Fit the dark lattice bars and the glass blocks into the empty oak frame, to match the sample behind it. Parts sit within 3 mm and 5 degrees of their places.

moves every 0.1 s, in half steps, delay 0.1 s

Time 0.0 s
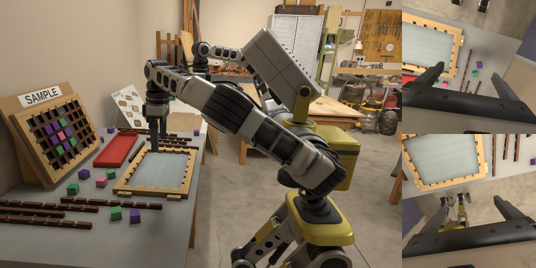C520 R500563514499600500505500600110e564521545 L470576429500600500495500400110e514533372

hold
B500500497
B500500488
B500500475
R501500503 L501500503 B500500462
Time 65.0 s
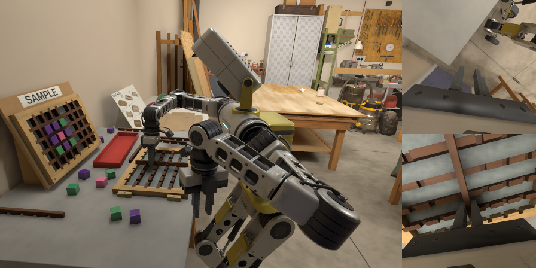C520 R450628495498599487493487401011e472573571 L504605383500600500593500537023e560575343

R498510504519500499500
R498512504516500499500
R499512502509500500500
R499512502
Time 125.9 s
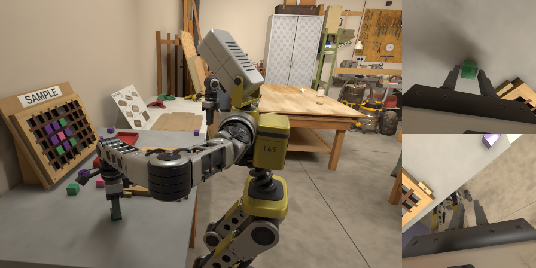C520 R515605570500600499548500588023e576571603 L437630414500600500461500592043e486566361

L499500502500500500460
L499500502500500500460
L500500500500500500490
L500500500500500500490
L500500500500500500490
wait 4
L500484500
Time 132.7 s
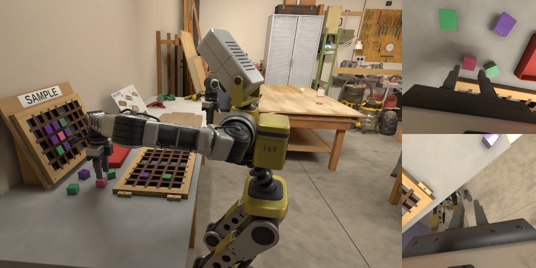C520 R515605570500600499548500588023e577571602 L410623459501600500508500600043e456557404

hold
hold
L500502500
hold
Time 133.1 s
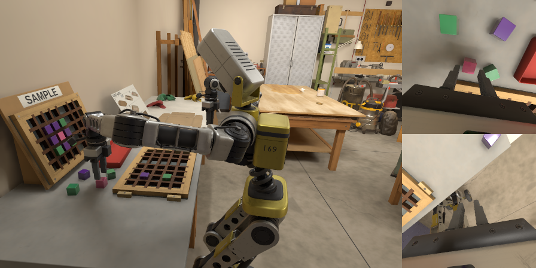C520 R515605570500600499548500588023e577571602 L409624459500600500509500600043e455557404

hold
L500510500500502500500
L500520500
L500528500
L500526500
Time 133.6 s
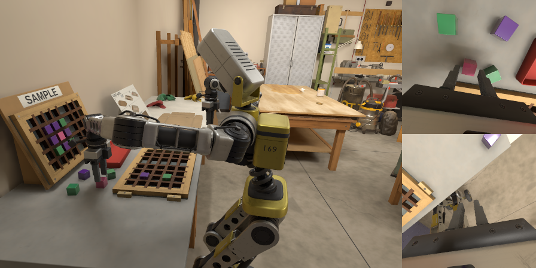C520 R515605570500600499548500588023e577571602 L409626459500600500509500600043e455558405

L500520500
L500510500
hold
hold
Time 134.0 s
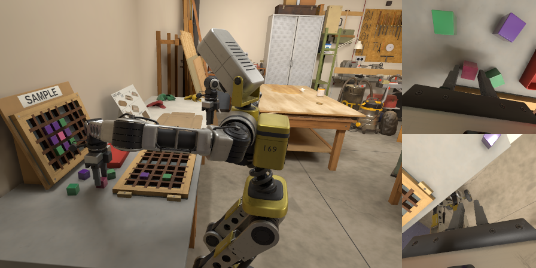C520 R515605570500600499548500588023e577571602 L409630459500600500509500600043e455560405

L500500500500500500460
L500500500500500500460
L500500500500500500460
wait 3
L500480500
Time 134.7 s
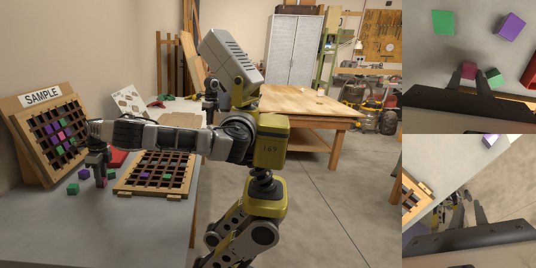C520 R515605570500600499548500588023e577571602 L409630459500600500509500600031e455560405

L504458502
L516434508
L536428514
L569448527
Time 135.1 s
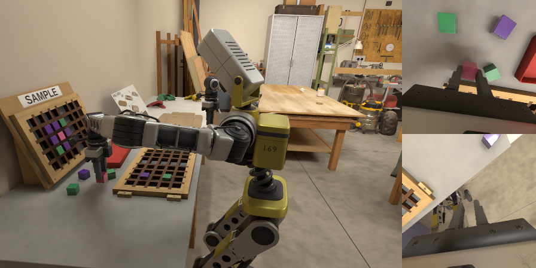C520 R515605570500600499548500588023e577571602 L410622459500600500509500600031e456557404

L600478537
L620496542501498498500
L629500547e508474502
L630500550501498498500
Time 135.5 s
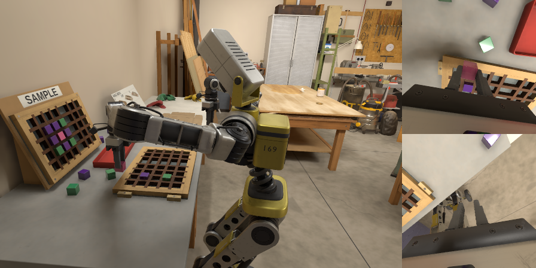C520 R515605570500600499548500588023e577571602 L430615466499600500509500600031e458551400

L624502547
L604518538
L576530528501498498500
L543532518
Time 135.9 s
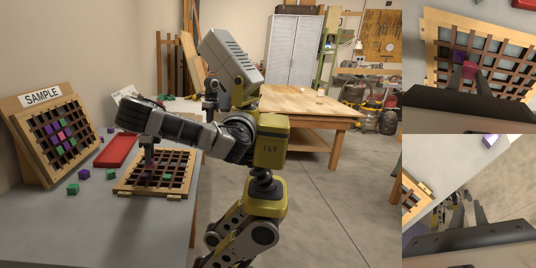C520 R515605570500600499548500588023e577571602 L455617475499600500508500600031e459546405

L519526507
L504518502
L500510500
L500506500
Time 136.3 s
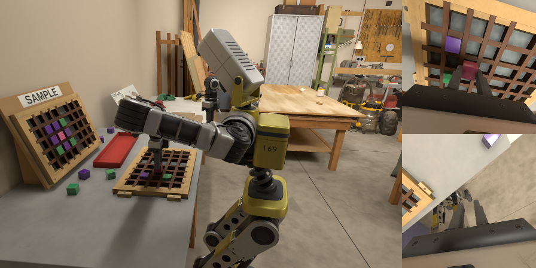C520 R515605570500600499548500588023e577571602 L461623478500600500507500600031e457548408

hold
hold
hold
L500502500
L500506500497500501500
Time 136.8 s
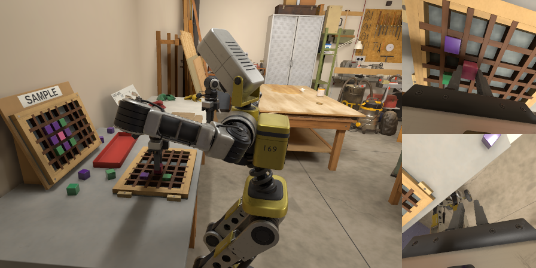C520 R515605570500600499548500588023e577571602 L461623478500600500507499600031e457549408

L502510501
L500510500
L500510500
L500510500
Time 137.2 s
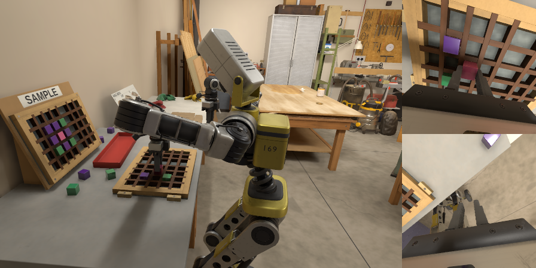C520 R515605570500600499548500588023e577571602 L461625478500600499507501600031e457549409

L500510500
L500510500
L500510500
L500510500
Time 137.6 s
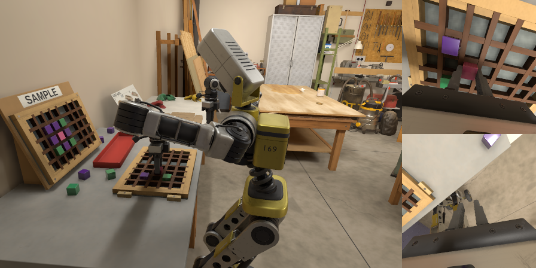C520 R515605570500600499548500588023e577571602 L461628478500600499507501600031e456551409

L500508500
hold
hold
L500500500
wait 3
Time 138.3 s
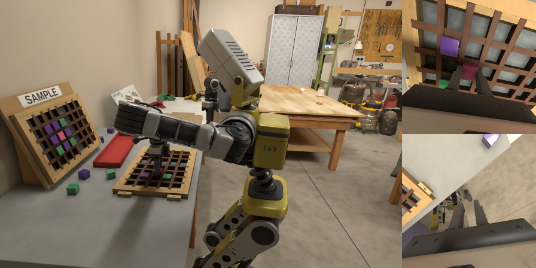C520 R515605570500600499548500588023e577571602 L461629478500600499507501600031e456551410

L500500500500500500512
hold
hold
hold
L500494500
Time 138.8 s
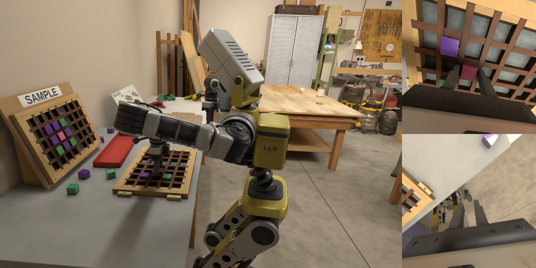C520 R515605570500600499548500588023e577571602 L461629478500600499507501600043e456551410

L497480501500498500500
L485468499500494500500
L459464497500484500500
L430470495500472500500
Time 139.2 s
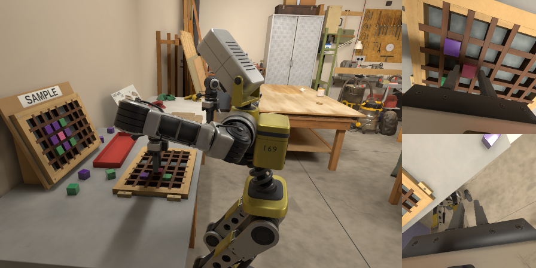C520 R515605570500600499548500588023e577571602 L457623477500600499502501600043e457549408

L400482493500460500500
L378494491500450500500
L370502491500446500500
L373506493499448502500
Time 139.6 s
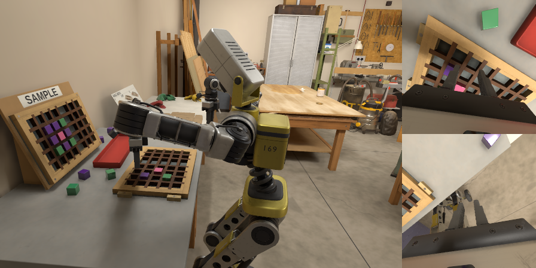C520 R515605570500600499548500588023e577571602 L436620476500600500473501596043e457550408

L385512492499454502500
L408516495499464502500
L444514496499476502500
L473508500501488503500
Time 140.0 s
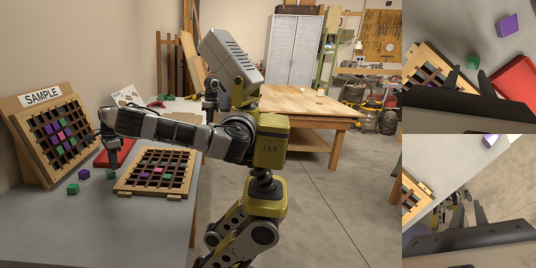C520 R515605570500600499548500588023e577571602 L413623474501600499444501583043e454556416

L491504500
L497504501
hold
hold
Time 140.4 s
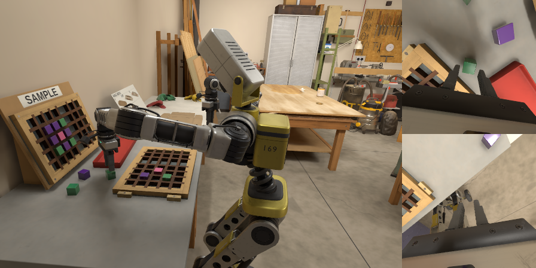C520 R515605570500600499548500588023e577571602 L412624474500600500443500582043e453557416

hold
L500510500
L500520500500498500500e498504504
L500526500e497506505
L502526501e499506502
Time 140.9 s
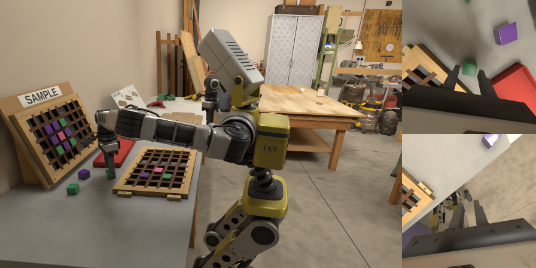C520 R515605570500600499548500588023e577571602 L412627474500600500442500581043e453557417

L500520500
L500510500
hold
hold
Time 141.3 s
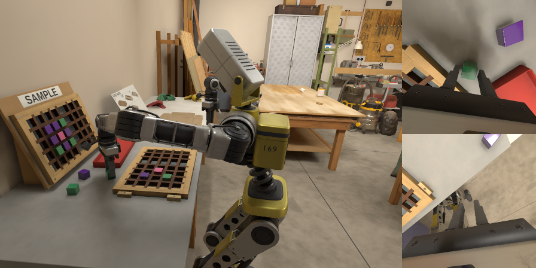C520 R515605570500600499548500588023e577571602 L412630475500600500442500581043e453558417

L500500500500500500460
L500500500500500500460
L500500500500500500466
hold
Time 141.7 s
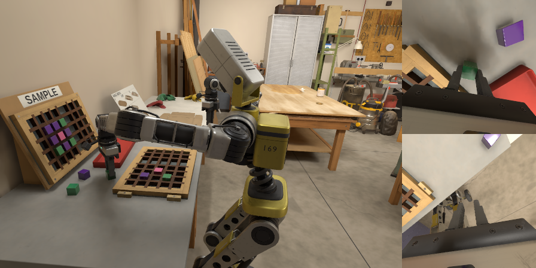C520 R515605570500600499548500588023e577571602 L412630474500600500442500581031e453558417

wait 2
L500480500
L504458502500502500500
L516434508500508500500
L536428514500518500500
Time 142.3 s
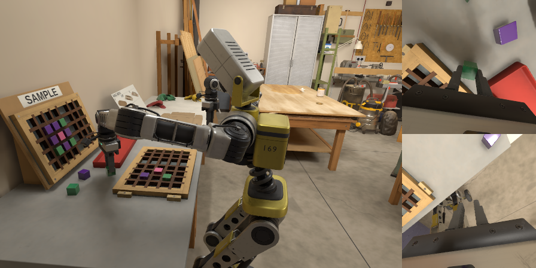C520 R515605570500600499548500588023e577571602 L414622475500600499444500583031e454555417

L568448529500536500500
L600478541501552498500
L619496548499562497500
L622502548500564500500
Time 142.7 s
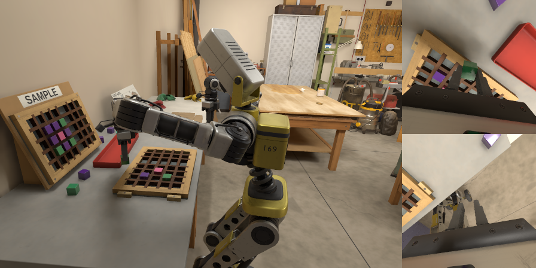C520 R515605570500600499548500588023e577571602 L429615481500600500469500595031e455550415

L604516543500556500500
L576530531501540498500
L544534519501522498500
L519526507501510498500
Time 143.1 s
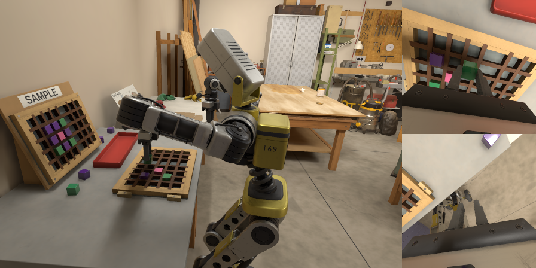C520 R515605570500600499548500588023e577571602 L449619489500600500505500600031e455549419

L504516502
L500510500500500500500
hold
L500502500
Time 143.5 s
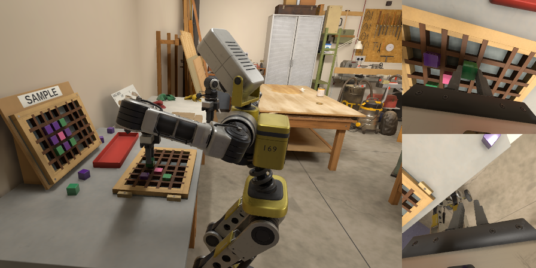C520 R515605570500600499548500588023e577571602 L450623490500600500507500600031e455551420

hold
hold
L500500500
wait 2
L500504500
L501510498
L501512498
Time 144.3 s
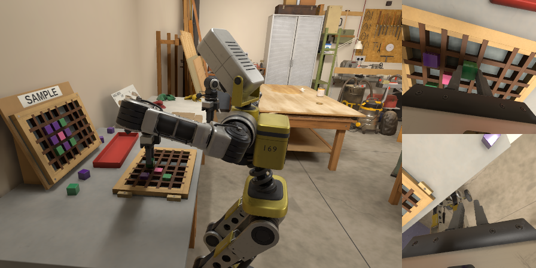C520 R515605570500600499548500588023e577571602 L450624490500600500507500600031e454552420

L500510500
L500510500
L500510500
L500510500
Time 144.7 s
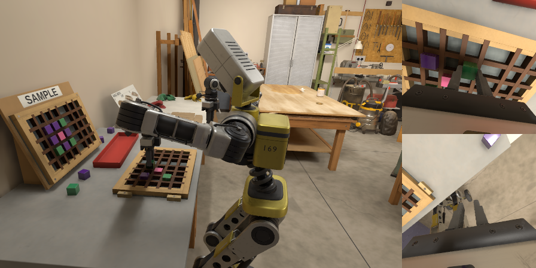C520 R515605570500600499548500588023e577571602 L450626490500600500507500600031e454552420

L500510500
L500510500e501498503
L500510500
L500506500
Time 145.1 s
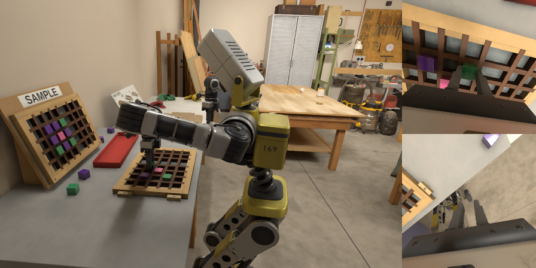C520 R515605570500600499548500588023e577571602 L450628489500600500507500600031e454553420

hold
hold
L500500500
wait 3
L500500500500500500512
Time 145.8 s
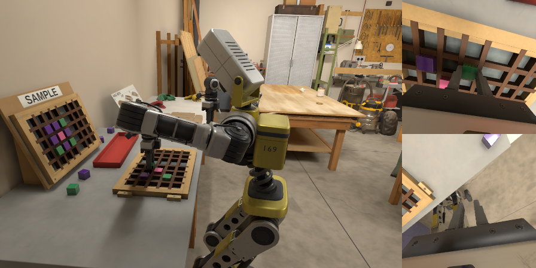C520 R515605570500600499548500588023e577571602 L450628490500600500507500600031e454553420

hold
hold
hold
L500496500
L498482499500502500500
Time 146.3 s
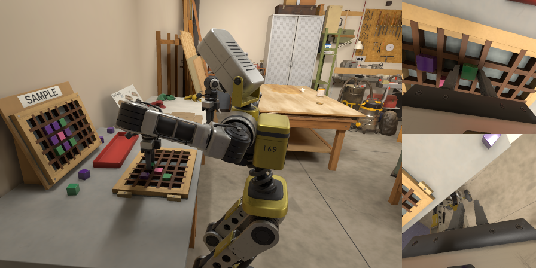C520 R515605570500600499548500588023e577571602 L450628490500600500507500600043e454553420

L490470493500506500500
L470464480500518500500
L447468463500534500500
L421482443500552500500
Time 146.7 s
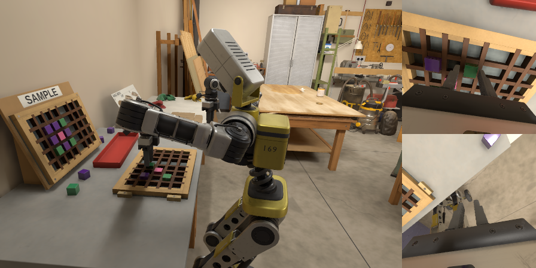C520 R515605570500600499548500588023e577571602 L447623488500600500513500599043e455551418

L404494430500564500500
L393500424500570500500
L391502423500572500500
L391502423500574500500
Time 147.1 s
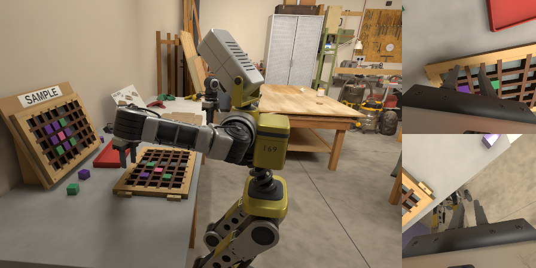C520 R515605570500600499548500588023e577571602 L428621474500600500554500584043e455555408

L391500423499574502500
L391500423499574502500
L395504425499572502500
L408512434499564502500
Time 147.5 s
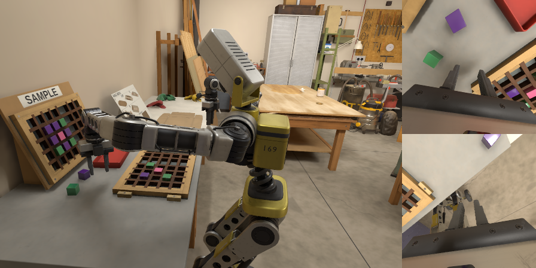C520 R515605570500600499548500588023e577571602 L405621457500600500589500545043e455561405

L425516450499550502500
L453510469499532502500
L476506485499518502500
hold
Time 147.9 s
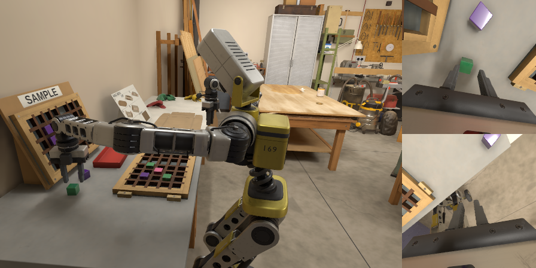C520 R515605570500600499548500588023e577571602 L389623446501600500599499511043e453565412

L496504503
hold
hold
hold
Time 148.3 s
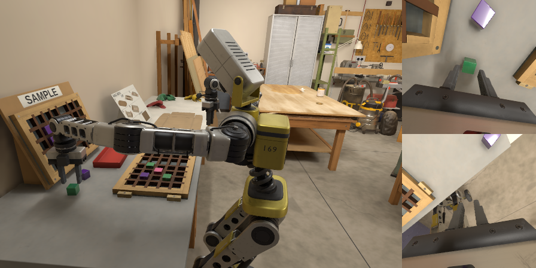C520 R515605570500600499548500588023e577571602 L388624446500600500600500507043e452566413

L500508500
L500518500501500498500
L500526500
L499526502
